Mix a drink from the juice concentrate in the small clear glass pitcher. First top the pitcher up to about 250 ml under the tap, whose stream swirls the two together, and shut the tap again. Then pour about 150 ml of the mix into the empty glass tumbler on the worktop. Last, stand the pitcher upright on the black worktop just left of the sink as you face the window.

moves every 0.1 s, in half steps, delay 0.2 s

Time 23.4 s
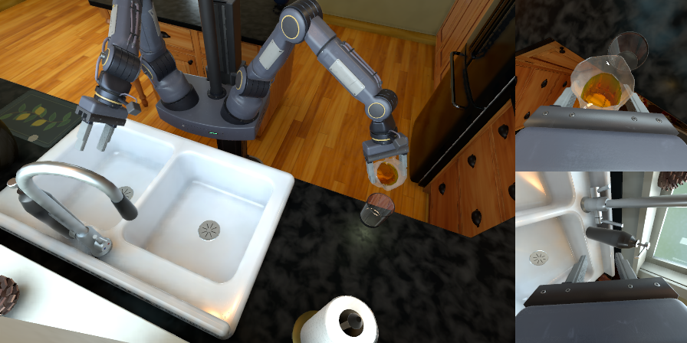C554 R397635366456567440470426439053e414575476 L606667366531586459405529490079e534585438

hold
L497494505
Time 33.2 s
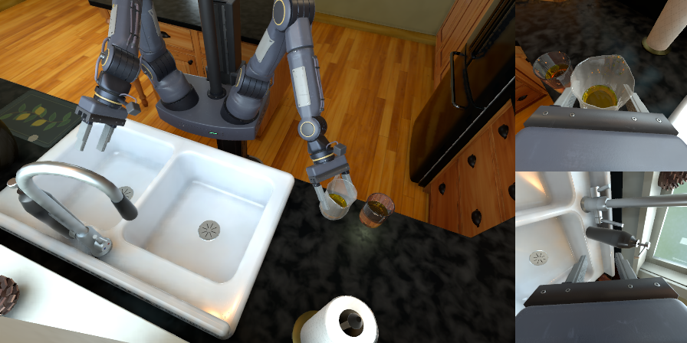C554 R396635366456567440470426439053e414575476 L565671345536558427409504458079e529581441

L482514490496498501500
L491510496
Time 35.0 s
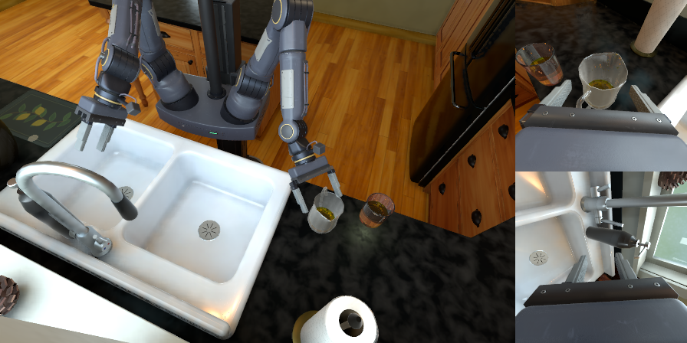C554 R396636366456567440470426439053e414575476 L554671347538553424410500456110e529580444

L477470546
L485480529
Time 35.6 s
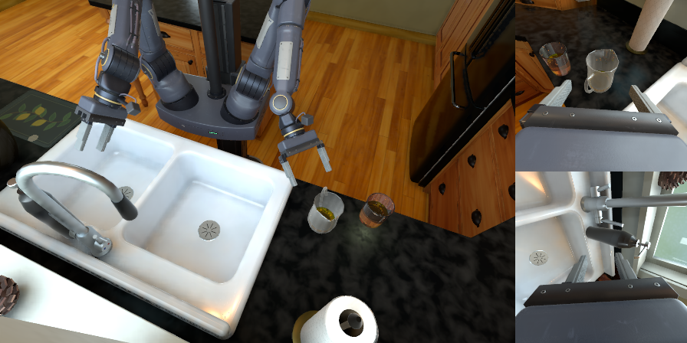C554 R396636366456567440470426439053e414575476 L547661361538553424410500456110e531577463

hold
hold
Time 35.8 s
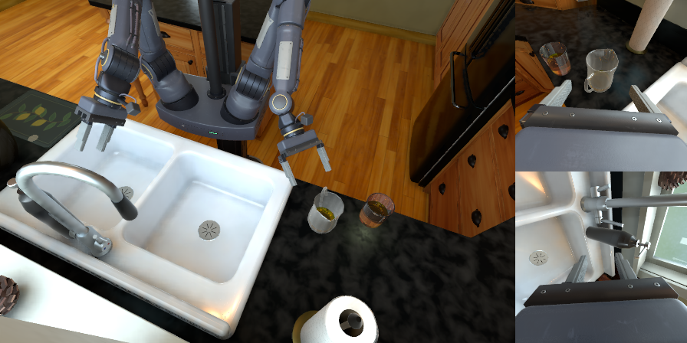C554 R396636366456567440470426439053e414575476 L547661361538553424410500456110e531577464

L500496502
hold
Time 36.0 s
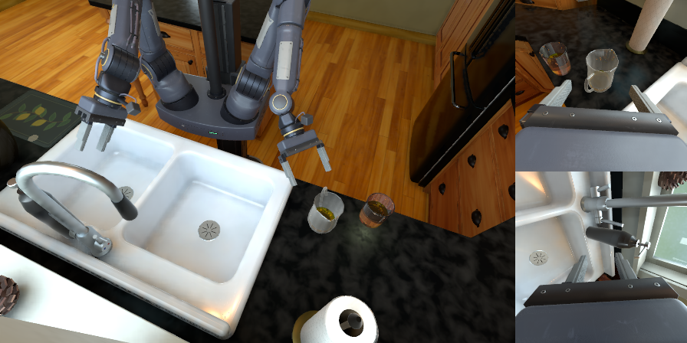C554 R396636366456567440470426439053e414575476 L547661361538553424410500456110e531577464

hold
hold
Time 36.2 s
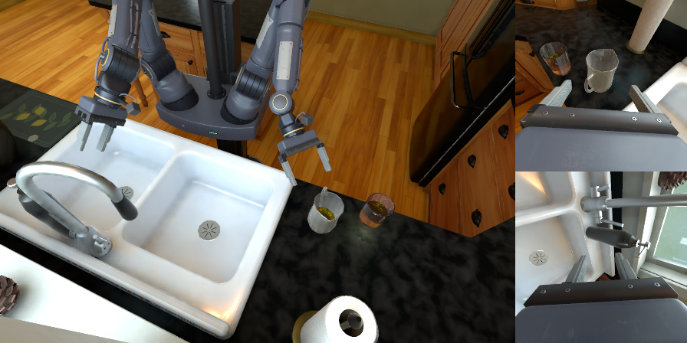C554 R396636366456567440470426439053e414575476 L547661361538553424410500456110e531577464

hold
hold
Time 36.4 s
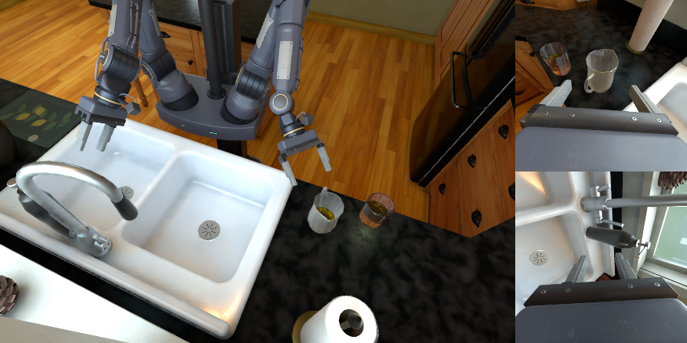C554 R396636366456567440470426439053e414575476 L547661361538553424410500456110e531577464

hold
hold
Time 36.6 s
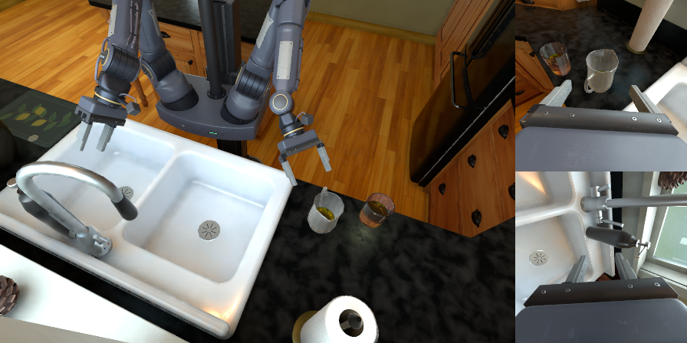C554 R396636366456567440470426439053e414575476 L547661361538553424410500456110e531577464

hold
hold
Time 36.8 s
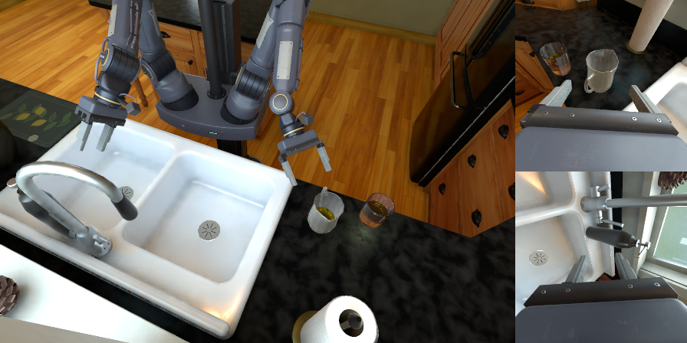C554 R396635366456567440470426439053e414575476 L547661361538553424410500456110e531577464

hold
hold
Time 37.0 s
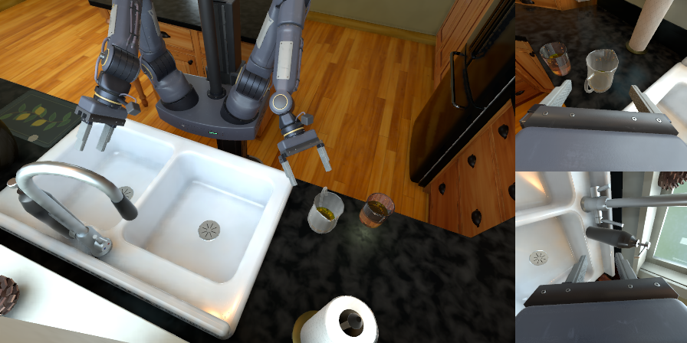C554 R396635366456567440470426439053e414575476 L547661361538553424410500456110e531577464

hold
hold
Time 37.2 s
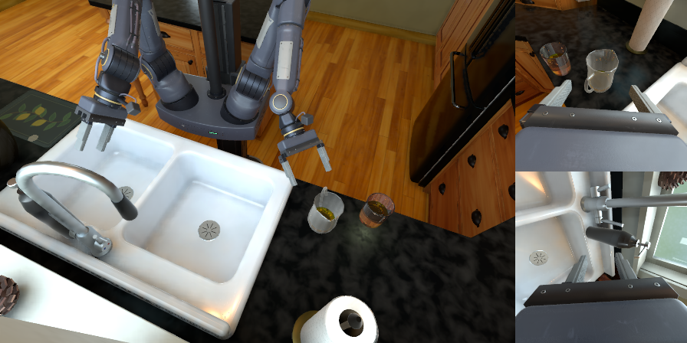C554 R396635366456567440470426439053e414575476 L547661361538553424410500456110e531577464

done
